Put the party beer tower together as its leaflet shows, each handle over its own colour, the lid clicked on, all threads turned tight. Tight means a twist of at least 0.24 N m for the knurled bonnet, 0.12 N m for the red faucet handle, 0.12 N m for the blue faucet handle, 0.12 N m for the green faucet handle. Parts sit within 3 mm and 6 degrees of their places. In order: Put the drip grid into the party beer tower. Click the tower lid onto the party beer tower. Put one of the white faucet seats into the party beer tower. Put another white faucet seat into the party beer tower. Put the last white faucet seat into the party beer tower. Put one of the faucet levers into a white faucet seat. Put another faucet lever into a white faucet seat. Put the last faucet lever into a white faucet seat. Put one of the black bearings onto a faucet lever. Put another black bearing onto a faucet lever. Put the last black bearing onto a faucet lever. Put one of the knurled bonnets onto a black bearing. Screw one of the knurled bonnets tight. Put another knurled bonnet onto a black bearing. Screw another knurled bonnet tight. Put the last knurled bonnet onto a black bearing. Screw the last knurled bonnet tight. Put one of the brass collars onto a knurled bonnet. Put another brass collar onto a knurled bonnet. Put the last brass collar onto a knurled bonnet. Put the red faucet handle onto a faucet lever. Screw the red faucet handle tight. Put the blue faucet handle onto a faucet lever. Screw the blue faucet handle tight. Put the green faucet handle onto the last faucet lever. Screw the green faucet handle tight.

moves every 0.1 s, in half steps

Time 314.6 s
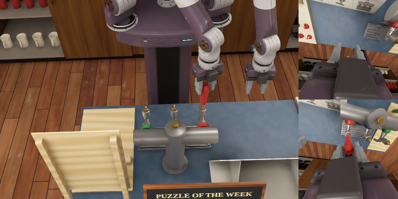C550 R539743460500600500412500453042e501645501 L588757468500600500400500501044e573641503

R497498502500384500500
R498498504502384499500
R498498501503384500500
R498498501501384502500
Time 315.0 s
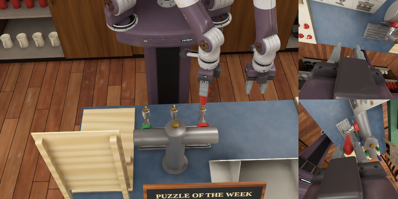C550 R539743460500600500481500402042e501645501 L588757468500600500400500501044e573641503

R497498502500384500500
R497498502500384500500
R497498502502384499500
R500498503502384499500
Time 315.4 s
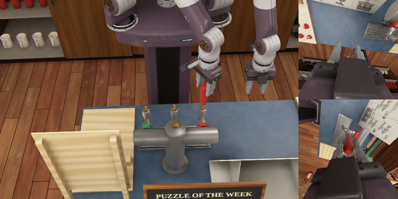C550 R539743460500600500564500423042e501645501 L588757468500600500400500501044e573641503

R498498501500384500500
R497498502500384500500
R497498502502382499500
R498498501502382499500
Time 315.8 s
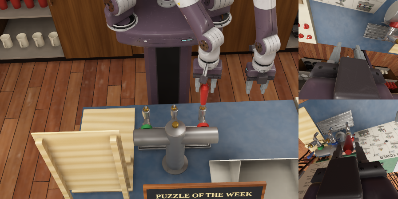C550 R539743460500600500600500501042e501645501 L588757468500600500400500501044e573641502

R498498501500392500500
R497498502500432500500
R498498504500474500460
R498498501500496500460
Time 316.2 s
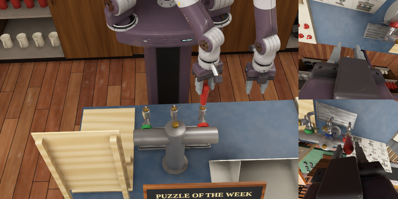C550 R539743460499600500591501542031e501645501 L588757468500600500400500501044e573641503

R498498501500502500460
hold
hold
hold
R497498502499548498500
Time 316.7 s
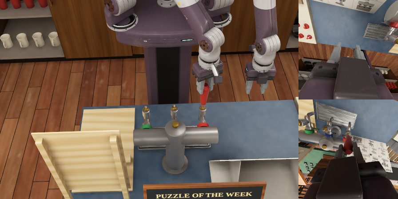C550 R539743460499600500591500541030e501645501 L588757468500600500400500501044e573641502

R497498502497598500500
R498498501497614500500
R498498501498616501500
R498498501498616501500
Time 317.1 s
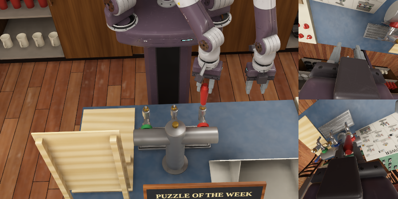C550 R539743460500600500593500463030e501645501 L588757468500600500400500501044e573641502

R498498501497616500500
R497498502497616500500
R498498501497618500500
R498498501497616500500
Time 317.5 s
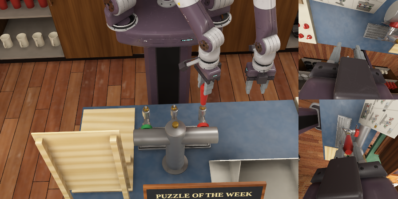C550 R539743460499600500530500405030e501646501 L588757468500600500400500501044e573641502

R498498501497616500500
R498498501497616500500
R498498501497616500500
R498498501496616501500
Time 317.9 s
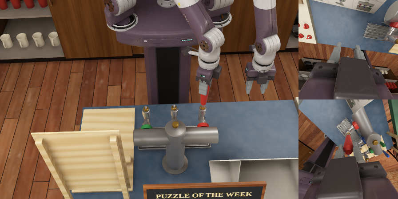C550 R540743460500600501446501416030e501646501 L588757468500600500400500501044e573641502

R497498500496618501500
R496498501497616500500
R497498502497616500500
R497498502498616501500
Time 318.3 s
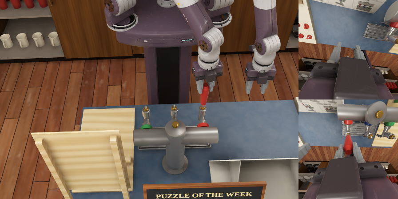C550 R540743460500600500401500489030e501645501 L588757468500600500400500501044e573641502

R497498502498616501500
R497498502498616501500
R497498502498616501500
R497498502498616501500
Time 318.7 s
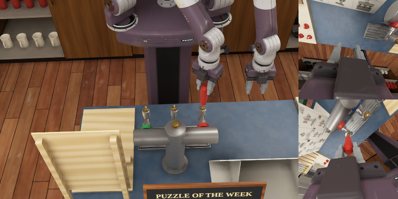C550 R540743460500600500428500570030e501646501 L588757468500600500400500501044e573641503

R497498502497616500500
R497498502497616500500
R497498502497618500500
R498498501497618500500
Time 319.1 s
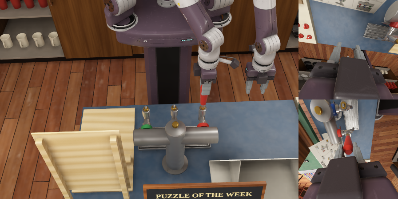C550 R539743460500600500509500600030e501646501 L588757468500600500400500501044e573641503

R498498501498608501500
R498498501498568501500
R498498501497526500512
hold
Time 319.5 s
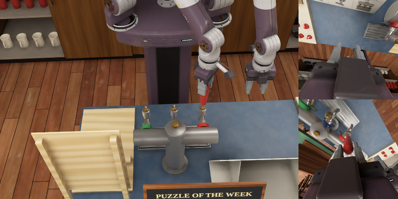C550 R540743460500600500558500581042e501646501 L588757468500600500400500501044e573641502

R497498502500492500500
R497498502500450500500
R497498502500406500500
R497498502500388500500
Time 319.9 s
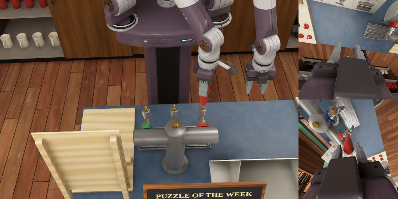C550 R539743460500600500525500597042e501646502 L588757468500600500400500501044e573641502

R498498501500384500500
R498500501503384500500
R497500502503384500500
R497498502502382499500
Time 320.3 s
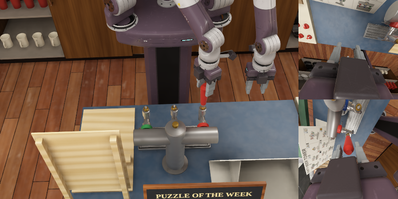C550 R539743460500600500441500581042e501646501 L588757468500600500400500501044e573641502

R498496501502384499500
R498498501500384500500
R498498504500384500500
R498498504503384500500
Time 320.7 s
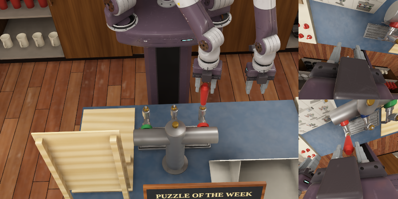C550 R539743460500600499400500506042e501646502 L588757468500600500400500501044e573641503

R497498502503384500500
R498500501500384500500
R498498501500384500500
R497498502501384502500
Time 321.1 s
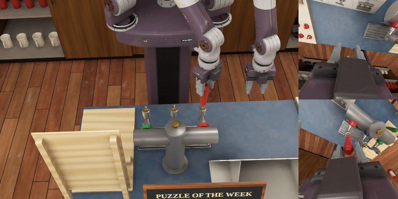C550 R540743460500600500432500427042e501646502 L588757468500600500400500501044e573641502

R497498502503384500500
R497498502502384499500
R498498501502382499500
R498498501500382500500
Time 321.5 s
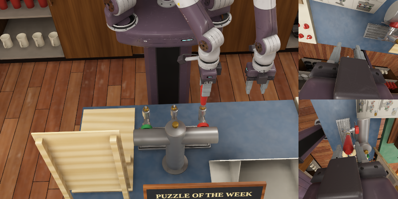C550 R539743460500600500514500401042e501646501 L588757468500600500400500501044e573641502

R497498502500384500500
R498498504500384500500
R498498504502384499500
R498498501502384499500
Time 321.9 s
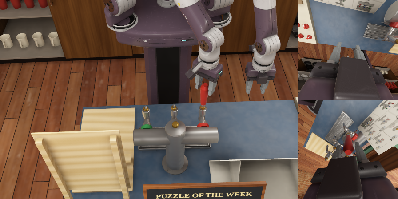C550 R539743460500600500586500448042e501646502 L588757468500600500400500501044e573641503

R497498500500384500500
R497500502500384500500
R498498504500392500500
R498498501500432500500
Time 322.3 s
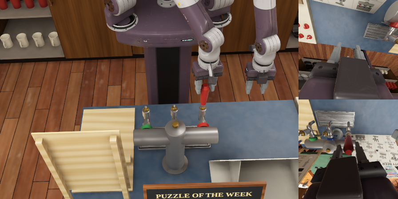C550 R539743460500600500595500531042e501646502 L588757468500600500400500501044e573641502

R498498501500474500460
R497498502500494500460
R497498502500500500462
hold
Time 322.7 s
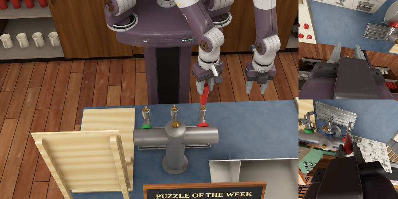C550 R539743460500600500591501542030e501646502 L588757468500600500400500501044e573641503

hold
hold
R497498502500550500500
R497498502500598500500
R498498501497614500500
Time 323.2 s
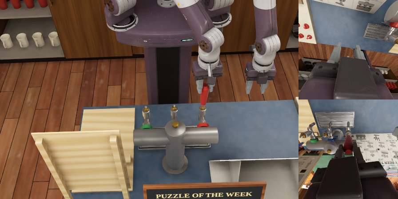C550 R539743460500600500600500506030e501646501 L588757468500600500400500501044e573641503

R500498503497616500500
R500498503497618500500
R498498501499616498500
R498498501499616498500
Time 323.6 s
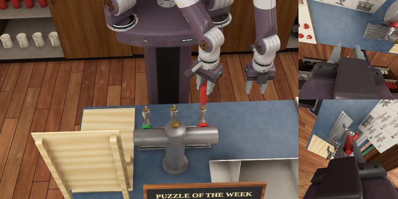C550 R539743460500600500568500427030e501646502 L588757468500600500400500501044e573641503

R498498501499616498500
R498498501497616500500
R498498501497616500500
R498498501497618500500
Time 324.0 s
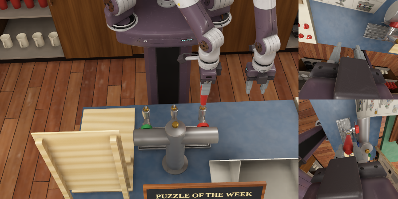C550 R539743460500600501487500401030e501646501 L588757468500600500400500501044e573641502

R498498501497618500500
R497498500497616500500
R497498500496616501500
R498498501497616502500
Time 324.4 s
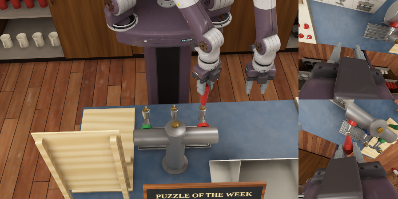C550 R540743460500600500415500447030e501646501 L588757468500600500400500501044e573641502

R497498502498616501500
R497498502497616500500
R497498502497618500500
R497498502498616501500
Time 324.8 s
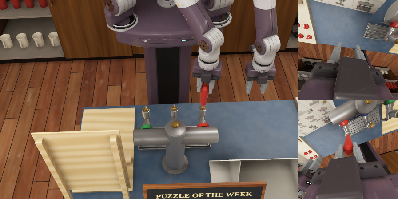C550 R540743460500600500406500533030e501646502 L588757468500600500400500501044e573641502

R497498502498616501500
R497498502498616501500
R497498502497616500500
R497498502497616500500
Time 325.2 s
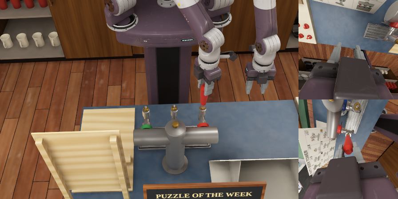C550 R539744460500600500465500594030e501646502 L588757468500600500400500501044e573641503

R498498501497616500500
R498498501497618500500
R498498501497610500500
R497498500497570500500
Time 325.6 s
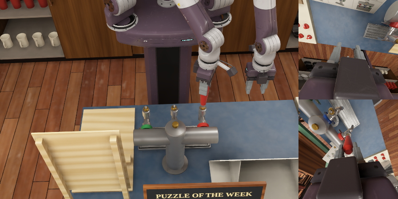C550 R539744460500600500548500587030e501646501 L588757468500600500400500501044e573641502

R497498500498526501512
hold
hold
hold
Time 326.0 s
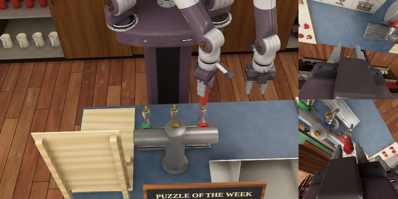C550 R539744460500600500558500581042e501646501 L588757468500600500400500501044e573641502

R498498504499492498500
R498498504500452500500
R497498502500410500500
R498498501502392499500
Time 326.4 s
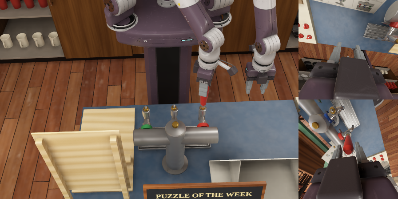C550 R539743460500600500527501596042e501646502 L588757468500600500400500501044e573641503

R498498501502388499500
R498498501500388500500
R497498502500386500500
R497498502503388500500
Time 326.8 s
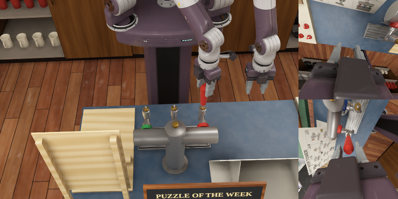C550 R539743460500600499445501583042e501646502 L588757468500600500400500501044e573641502

R497498502503388500500
R498500501502388499500
R497500502500388500500
R497498502500388500500
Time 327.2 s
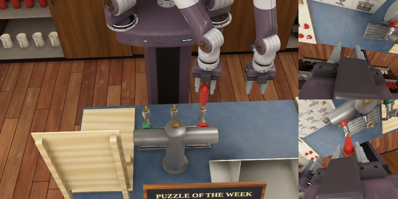C550 R539744460500600500401500513042e501646502 L588757468500600500400500501044e573641502

R500496503503388500500
R500498503503386500500
R497500502500388500500
R497498502500388500500
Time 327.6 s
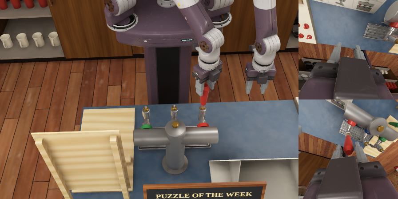C550 R539744460500600500425500434042e501646501 L588757468500600500400500501044e573641502

R497498502500386500500
R498498501502388499500
R498498501503388500500
R498498501500388500500
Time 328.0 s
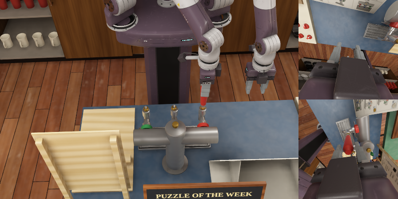C550 R539743460500600500501500400042e501646501 L588757468500600500400500501044e573641503

R498498504500388500500
R498498504500388500500
R497498502500394500500
R497498502500434500500
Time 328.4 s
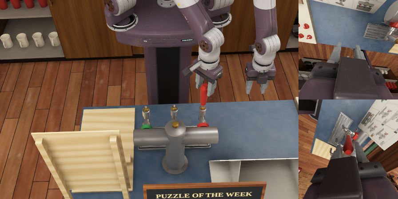C550 R539744460500600500574500433042e501646502 L588757468500600500400500501044e573641503

R498498501500476500460
R498498501500496500460
R497498502500500500469
hold
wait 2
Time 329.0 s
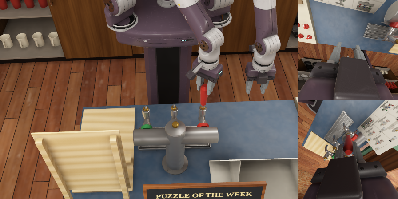C550 R539743460500600500581500442030e501646502 L588757468500600500400500501044e573641503

R498498501500546500500
R498498501500592500500
R498500501498606501500
R497500502497606500500
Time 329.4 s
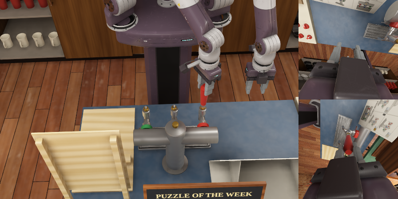C550 R539744460499600500540500408030e501646501 L588757468500600500400500501044e573641503

R497500502497608500500
R498498501497610500500
R498498501497610500500
R498498501497608500500
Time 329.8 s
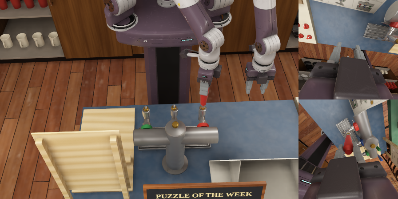C550 R539744460500600500459500409030e501646502 L588757468500600500400500501044e573641502

R497498500497608500500
R497498500497608500500
R497498500498608501500
R497498502498608501500
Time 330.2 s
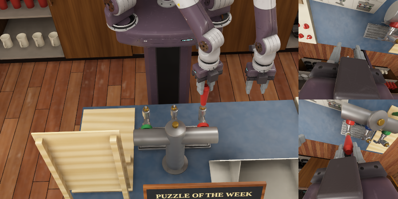C550 R540744460500600500405500468030e501646501 L588757468500600500400500501044e573641502

R497498502498608501500
R497500502498608501500
R497500502498608501500
R497498502497608500500
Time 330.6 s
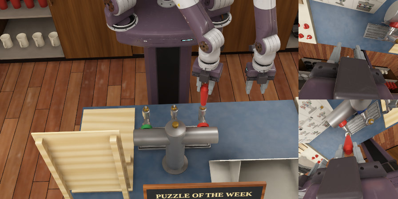C550 R540744460500600500412500547030e501646501 L588757468500600500400500501044e573641503

R497498502497608500500
R497498502498606501500
R498498501498592501500
R498498501498570501500
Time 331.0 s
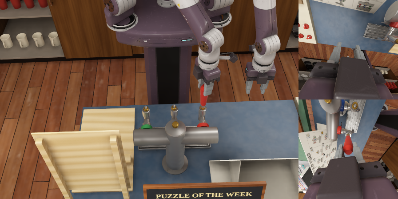C550 R539744460500600500469500595030e501646501 L588757468500600500400500501044e573641502

R498498501497550500500
R497498502499534498500
R498498501499518498500
hold
